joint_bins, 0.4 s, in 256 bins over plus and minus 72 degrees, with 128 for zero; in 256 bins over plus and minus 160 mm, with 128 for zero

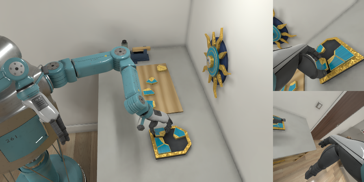R joints 147 3 -83 94 -81 97 -88, 404 66 319, 0 0 -100, 100 0 0, 96, tips 15 -12 123, 21 106 124, 4 106 125. L joints 102 72 -94 108 51 -90 98, 528 458 44, 2 0 -100, -50 -86 -1, 45, tips 15 -17 124, 24 -77 126, 7 -77 125. Torso joints 211. Camera 947 -83 966, -52 49 -70, 71 71 -2

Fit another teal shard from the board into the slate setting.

128 128 128 128 128 128 128 255 128 128 128 128 128 128 128 128 128 126 128 128 129 127 129 130 79 128 128 128 128 128 128 128 128 128 128
